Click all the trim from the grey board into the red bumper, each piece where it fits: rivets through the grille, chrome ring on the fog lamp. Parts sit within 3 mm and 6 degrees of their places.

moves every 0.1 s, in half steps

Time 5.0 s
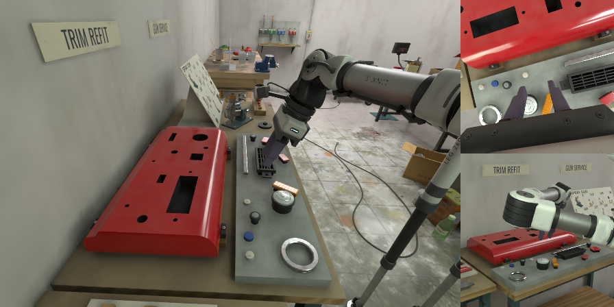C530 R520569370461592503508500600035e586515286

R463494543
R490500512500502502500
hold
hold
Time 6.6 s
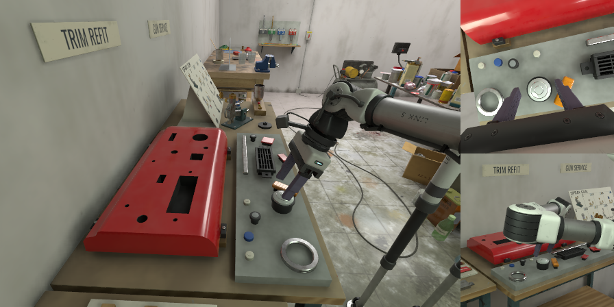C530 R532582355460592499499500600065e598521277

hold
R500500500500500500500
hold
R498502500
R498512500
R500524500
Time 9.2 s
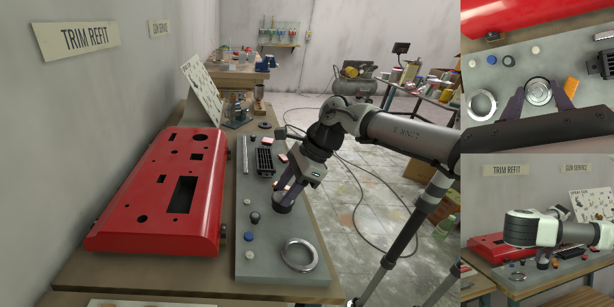C530 R532588355460592499499500600049e597525277

R498474502500502500500
R493444507500504500500
R480422522500506500500
R465418541500508500500
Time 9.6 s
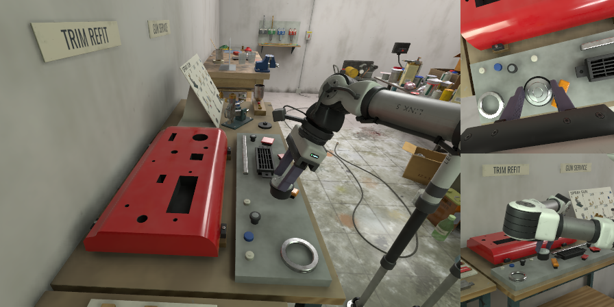C530 R529576358460592501502500600049e596520278

R446436562498510500500
R435458577500512500500
R428480584500512500500
R426492586500512502500
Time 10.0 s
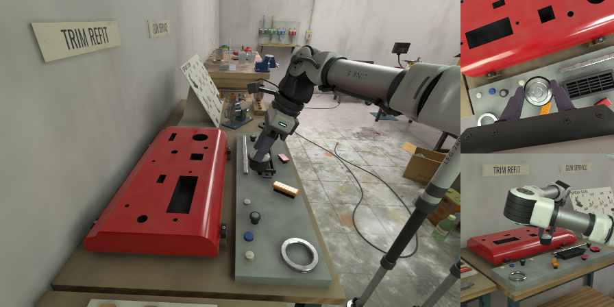C530 R515568375461592503511501599049e580515290

R426500586500512502500
R426500586500514502500
R426500586500514502500
R426502588500514502500
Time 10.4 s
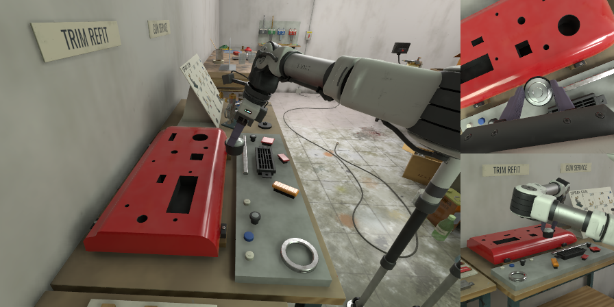C530 R499568393462592507520501598049e565515306

R426502588500514502500
R426500586500512502500
R426500586500512502500
R428500584500510502500
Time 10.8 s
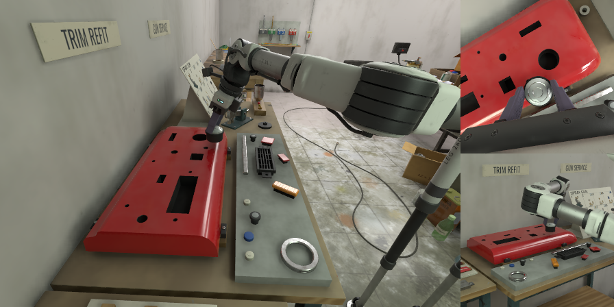C530 R484568412463592511529501596049e554518326

R437502570500508502500
R451502554500506502500
R468510534
R481516520500502502500
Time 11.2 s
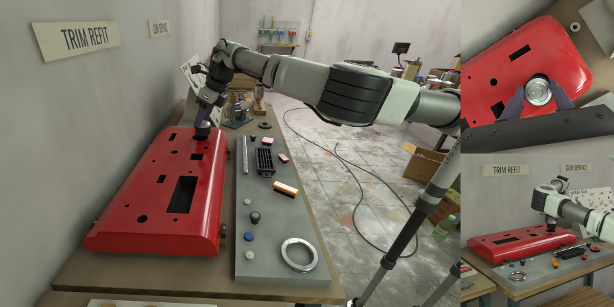C530 R475570422463592512533501595049e549520341

R493516505
R498508500
hold
hold
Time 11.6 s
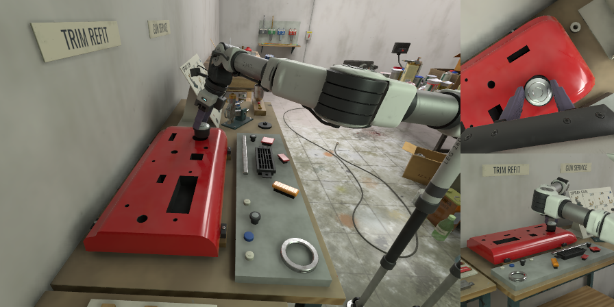C530 R474571423462592513533501594049e549522342

R494504501500500498500
R488506502502500498500
R490508502
R496508501
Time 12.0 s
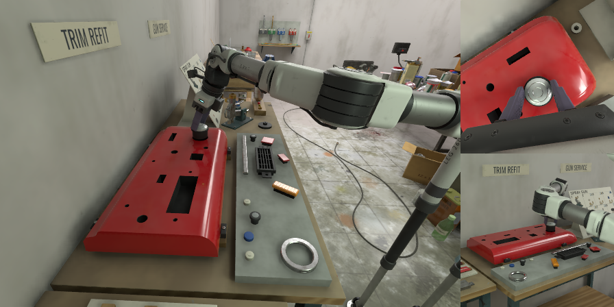C530 R473573423463592513533500594049e548523343

R500508500
R500508500
R500510500
R500510500
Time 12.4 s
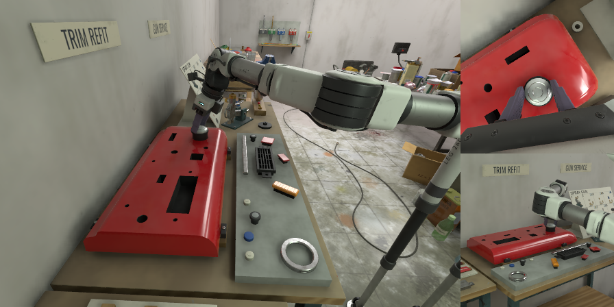C530 R473575423463592513533500594049e548524343

hold
hold
hold
R500510500
R500522500
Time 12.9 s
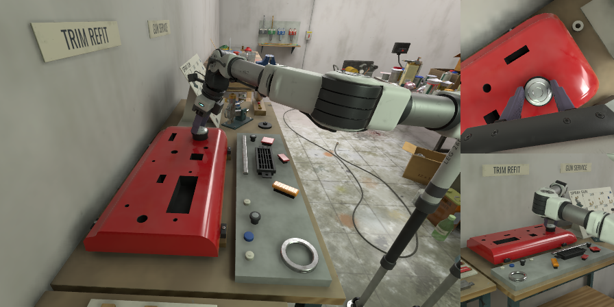C530 R473576423463592513533500594049e548524343

R502528500
R502528500
R500528500
R500534500
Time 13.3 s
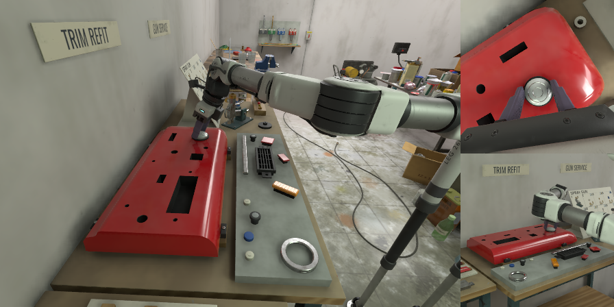C530 R473580423462592513533500594049e548526343

R500544500
R500548500
hold
hold
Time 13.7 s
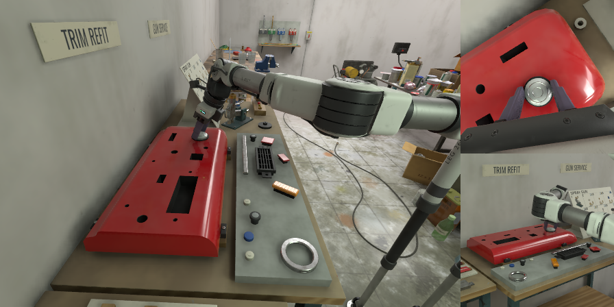C530 R473581423461591514533500594050e548527342

hold
R500546500
R500542500
R500520500
R500500500
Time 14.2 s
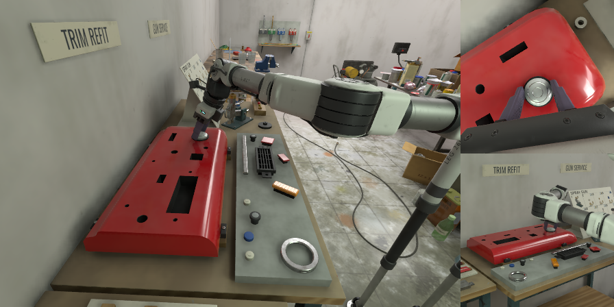C530 R473581423462591513533500594049e548527342

R500494500
hold
hold
R500500500
R500506500500500500512
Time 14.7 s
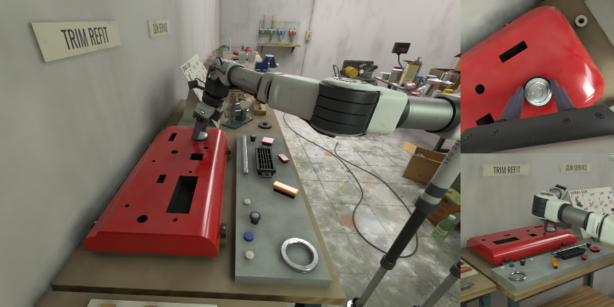C530 R473581423463592513533500594049e548527343

hold
hold
hold
R500500498
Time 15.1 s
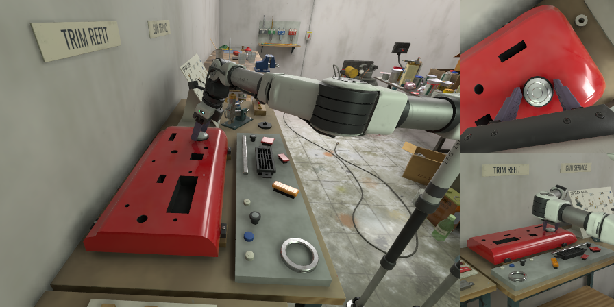C530 R473581423463592513533500594061e548527343

R504472501500502500500
R516450507500504500479
R549460524500508502500
R583486542501512504500
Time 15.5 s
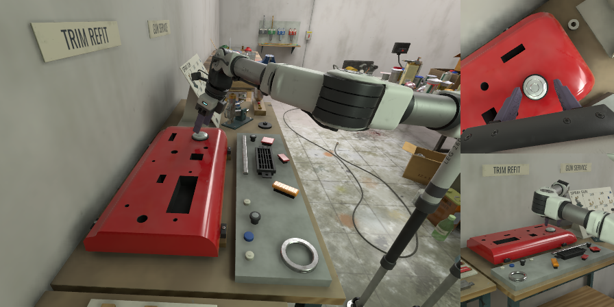C530 R477574425463592514536500593060e548523342

R601498551501518504500
R603500553503520504500
R603502551503522504500
R603502551503522504500
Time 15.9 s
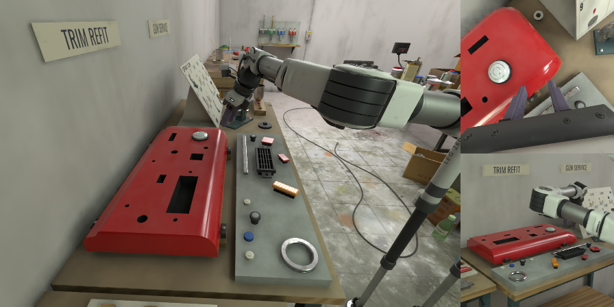C530 R498574436462590521548500588040e549521339

R603504551503522504500
R598510547503520504500
R576528537502516502500
R549544524500512502500
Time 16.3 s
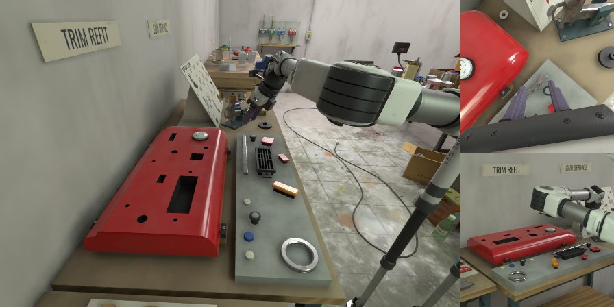C530 R518576446462589527560501580040e549521341

R524548512500508500500
R509538504
R502522502502502500500
R500510500
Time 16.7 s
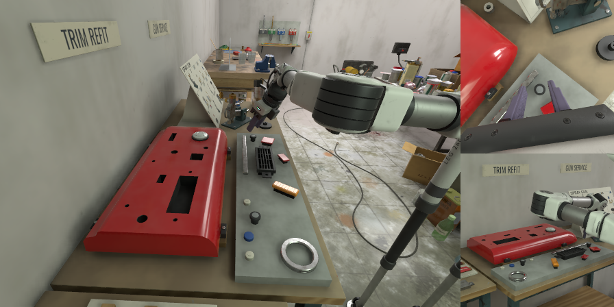C530 R521584448463588529563501577040e548524341

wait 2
R500500500
hold
R500502500
R498514502
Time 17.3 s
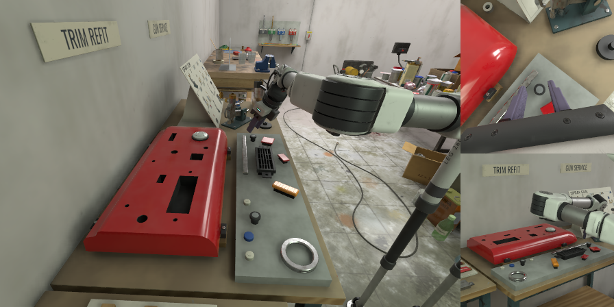C530 R521585448463588530563501577040e548525341

R499526504
R501528504
R500524502
R500516500
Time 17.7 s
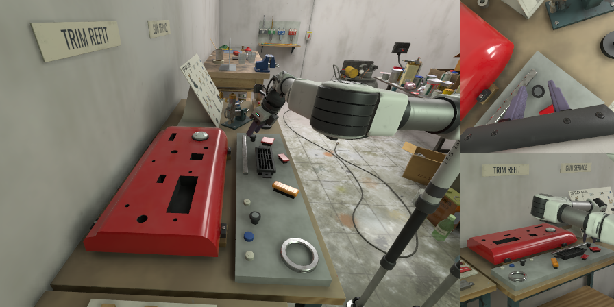C530 R521590449463588529563501577040e548528342

R500510498
hold
R500502500
R500500500500500500460
hold
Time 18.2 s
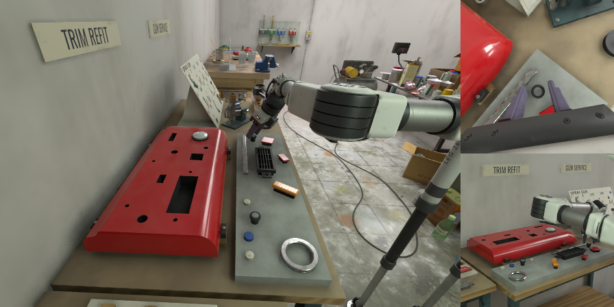C530 R521592448463588529563500577040e548528342

R500500500
hold
hold
hold
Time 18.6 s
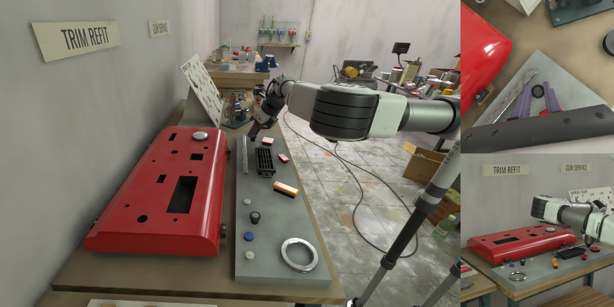C530 R521592448463588529563500577023e548528342

hold
hold
R498474498
R493448495500496500500
R479428485500492500500
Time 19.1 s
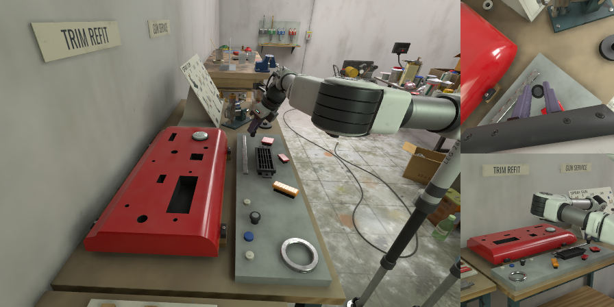C530 R520584448463588529562500579023e548526341

R462422472500490500500
R441436456500488500500
R425458442500486500500
R417480436500484500500
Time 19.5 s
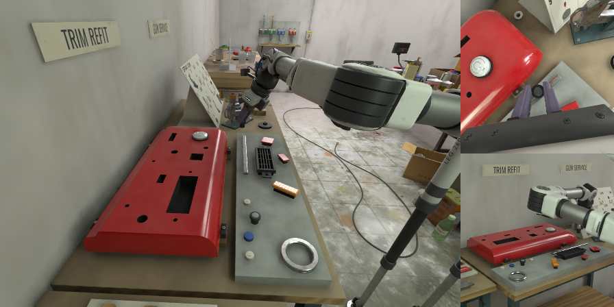C530 R507573437461588525554500584023e550520336

R415492434500484500500
R415498434500484500500
R415500434500482500500
R413500434500482502500
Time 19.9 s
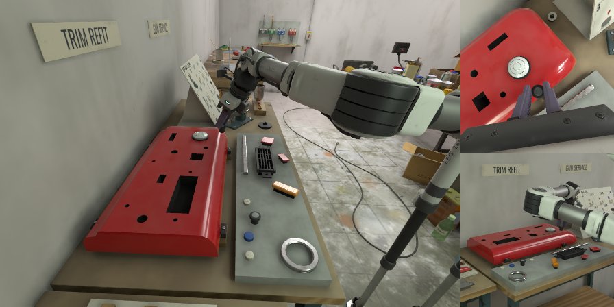C530 R489572423458588520543500590023e552521330

R413500434500482502500
R415500432500484500500
R415500434500484500500
R415500436498486502500
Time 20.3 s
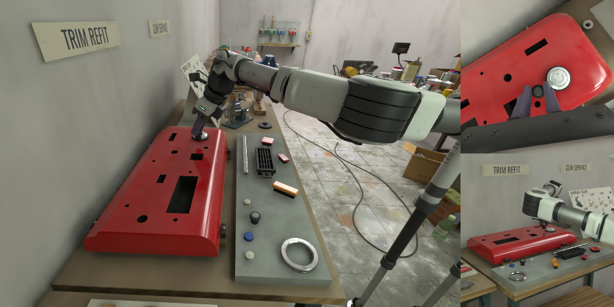C530 R471572409456589515532500595023e552522328

R420500439498488502500
R432500447500490500500
R448502459500492500500
R467508475
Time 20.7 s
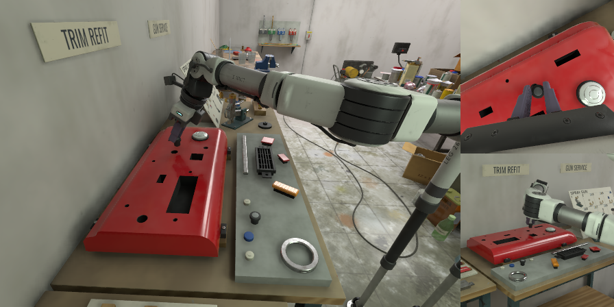C530 R458573398455589512526500597023e551524331

R481514487500496502500
R491514494
R498508498
hold
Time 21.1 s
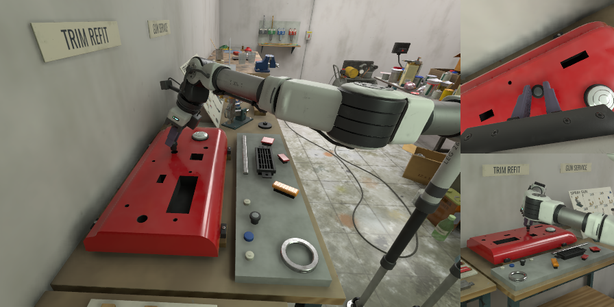C530 R456575397454588512525500597023e551526331

hold
hold
R500506498
R500512498
R502514498
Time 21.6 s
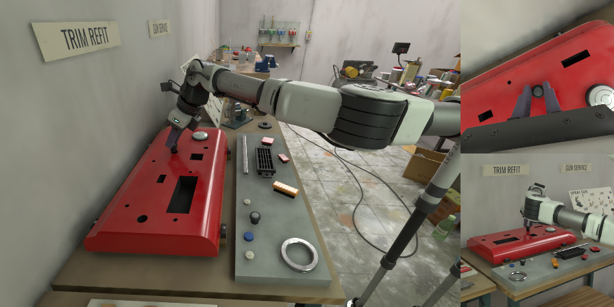C530 R456577397454588512525500597023e551526331

R502512500
R500510500
R500510500
R500508500
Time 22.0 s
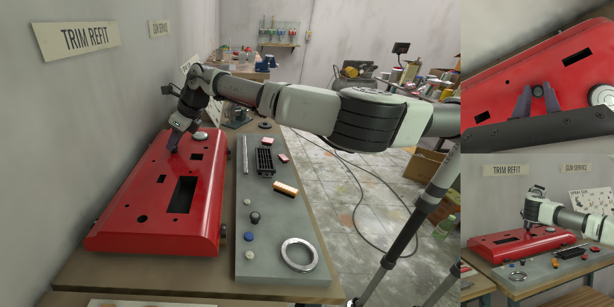C530 R456579397454588512525500597023e551527330

hold
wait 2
R500512500
R500526500
R500534500
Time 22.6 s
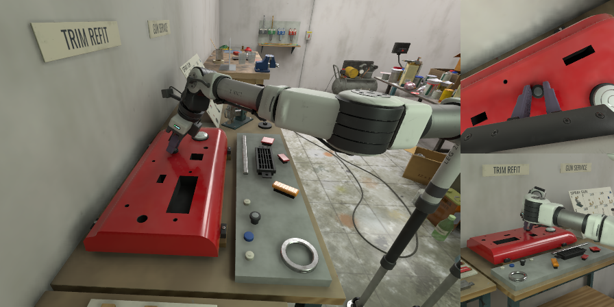C530 R456581397454588512525500597023e551529330

R500534500
R500542500
R500548500
R500550500
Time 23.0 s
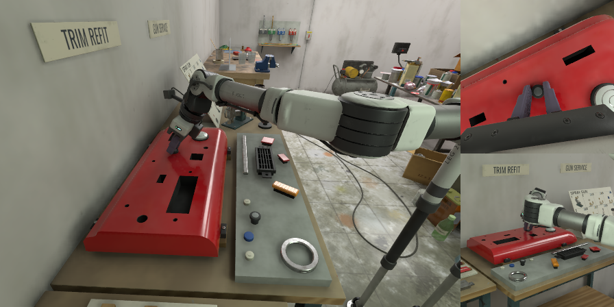C530 R456581397452587512525500597023e551529330

hold
hold
R500522500
R500498500
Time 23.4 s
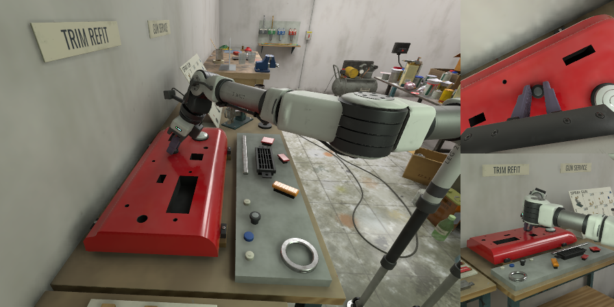C530 R456581397452587512525500597023e551529330

R500494500
R500492500
hold
hold
R500498500
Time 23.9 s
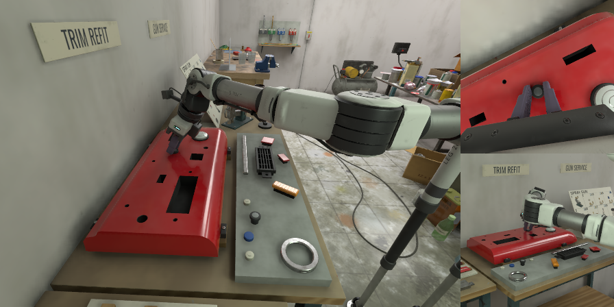C530 R456581397455588512525500597023e551529331

R500504500500500500513
hold
hold
hold
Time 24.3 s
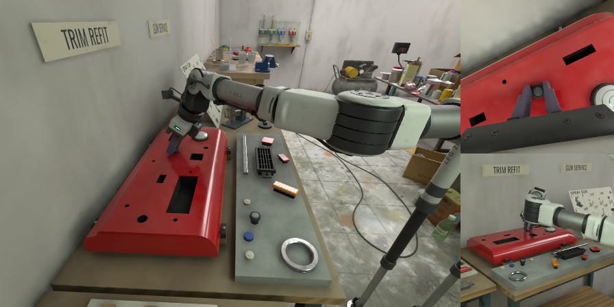C530 R456581397455588512525500597023e550529331

hold
hold
R500498500
R505472495
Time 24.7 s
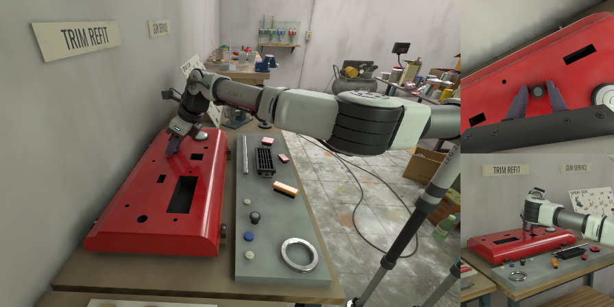C530 R456582397455588512525500597036e550529331

R514448485500498500504
R542456460500494500500
R568484435500490500500
R579500421500488500500
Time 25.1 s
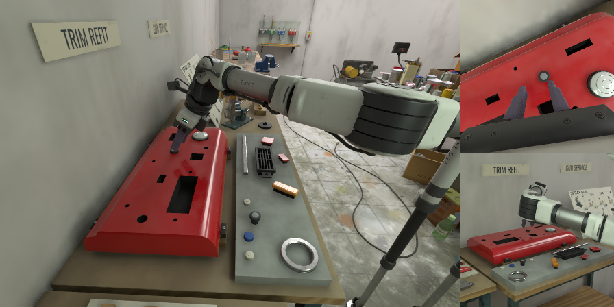C530 R464574389454588510521500598040e555523320

R583502420500486498500e552492407
R583502420500486498500
R583502420500484498500
R583502418500484498500
